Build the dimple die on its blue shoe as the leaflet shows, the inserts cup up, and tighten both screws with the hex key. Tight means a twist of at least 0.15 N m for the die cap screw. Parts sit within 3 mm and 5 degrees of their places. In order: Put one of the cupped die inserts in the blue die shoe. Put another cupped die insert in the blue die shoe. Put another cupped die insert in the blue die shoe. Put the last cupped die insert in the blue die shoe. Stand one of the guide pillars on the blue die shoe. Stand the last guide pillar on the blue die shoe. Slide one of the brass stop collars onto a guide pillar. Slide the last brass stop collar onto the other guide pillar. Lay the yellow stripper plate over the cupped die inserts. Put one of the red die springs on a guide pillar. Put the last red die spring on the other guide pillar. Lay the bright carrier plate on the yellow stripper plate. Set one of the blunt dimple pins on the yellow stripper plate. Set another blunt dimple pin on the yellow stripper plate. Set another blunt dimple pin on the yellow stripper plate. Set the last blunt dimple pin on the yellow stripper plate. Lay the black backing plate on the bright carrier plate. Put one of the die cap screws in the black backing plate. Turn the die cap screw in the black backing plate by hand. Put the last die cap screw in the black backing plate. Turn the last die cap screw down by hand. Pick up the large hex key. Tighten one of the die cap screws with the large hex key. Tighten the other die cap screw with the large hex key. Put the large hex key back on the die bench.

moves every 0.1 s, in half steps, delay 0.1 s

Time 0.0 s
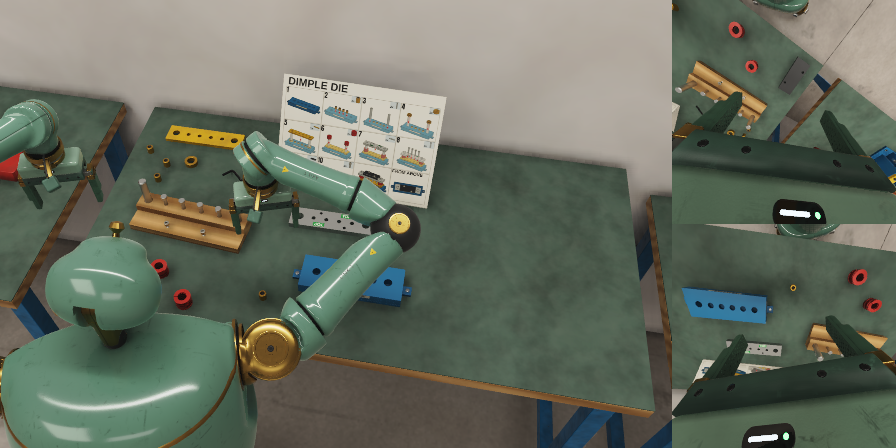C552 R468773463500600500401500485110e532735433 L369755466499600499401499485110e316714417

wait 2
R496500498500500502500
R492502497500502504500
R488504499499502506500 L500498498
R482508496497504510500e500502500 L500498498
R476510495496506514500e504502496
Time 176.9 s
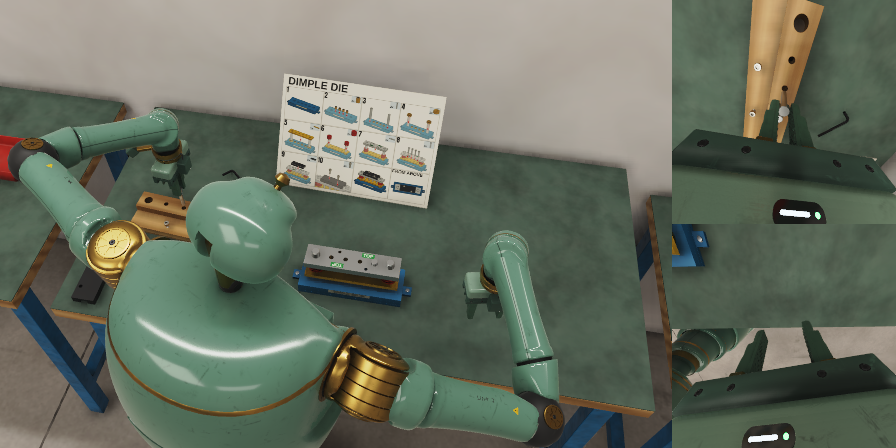C552 R582797422501600498600500503049e588764354 L409805517500600500527500596015e357730471

L585448462500498500500
L596458457
L598464453498498500500e550470540
L598468453498498500500
L598470453
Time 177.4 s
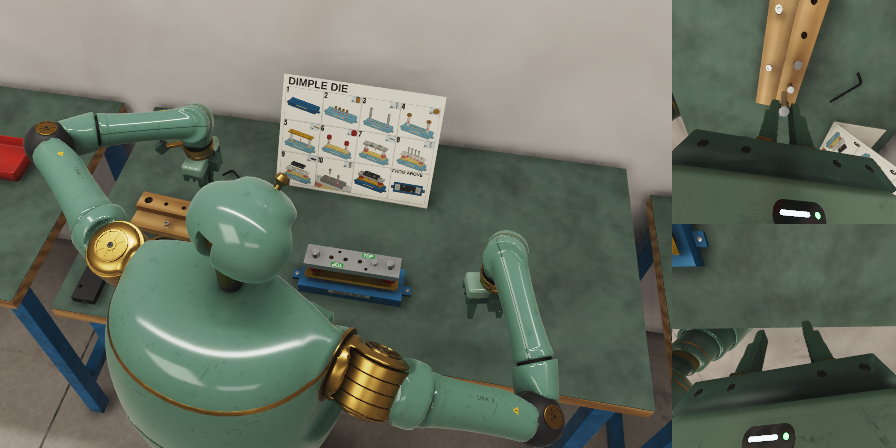C552 R582797422501600498600499503049e588763354 L433794506499600500525500597015e367723480

L600472453500498500500
L600472453
L600476451498498498500
L600478453498498498500
L600482453e600466522
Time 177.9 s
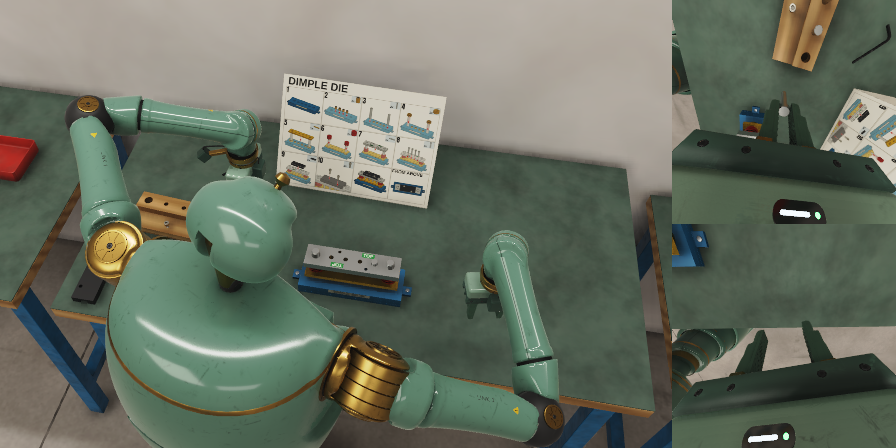C552 R582797422501600498600499503049e588764354 L462787492499600500523501597015e389716489

L602486453500498500500e605468516
L602488453
L602492451500498498500
L600496451
L602498453500498498500
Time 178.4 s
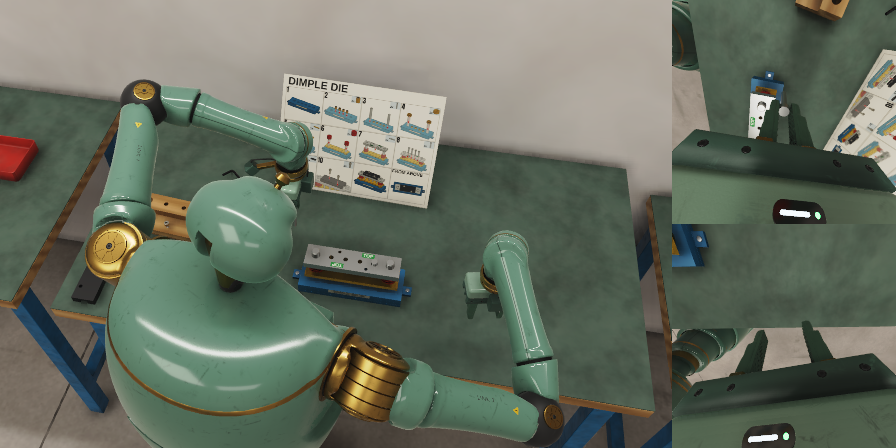C552 R582797422501600498600500503049e588763354 L486785481498600500522500598015e418710491

L602500453500498498500
L604502454500498498500
L602506453500498498500
L591518458500498498500
L577532465
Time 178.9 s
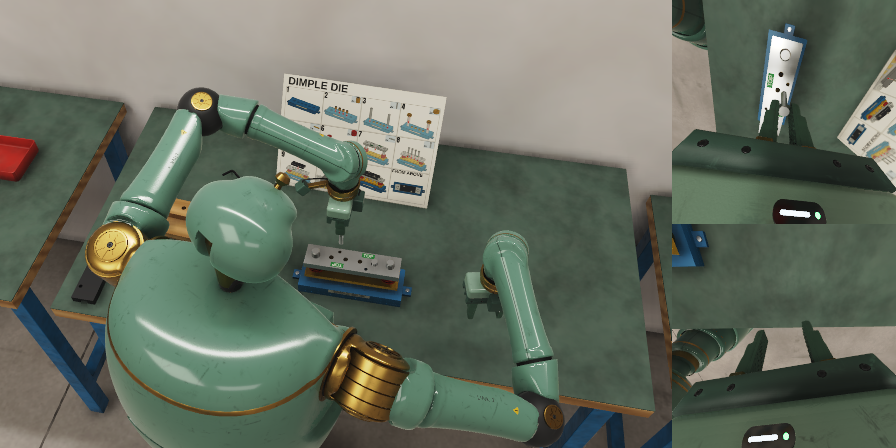C552 R582797422501600498600500503049e588763354 L514788467498600500519500598015e445712484

L547540479
L519540494
L502526502
L498510502
hold
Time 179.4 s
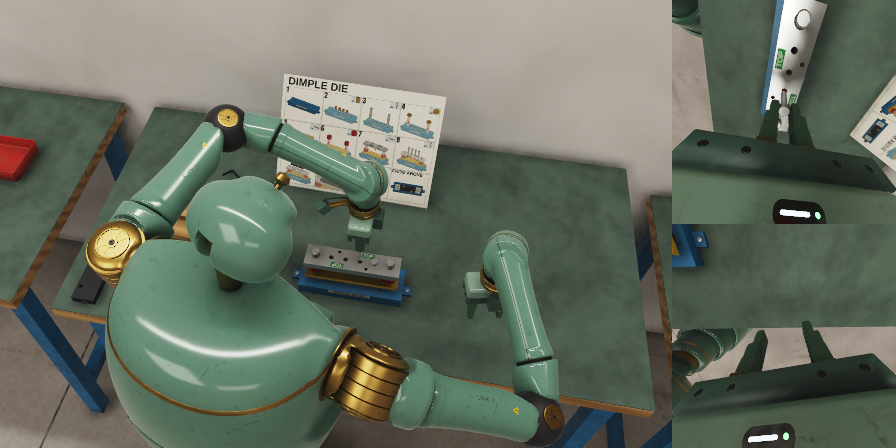C552 R582797422501600498600500503049e588763354 L519795465499600500520500598015e451718481

hold
hold
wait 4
L500506500
L498512500500498498500
L498514500
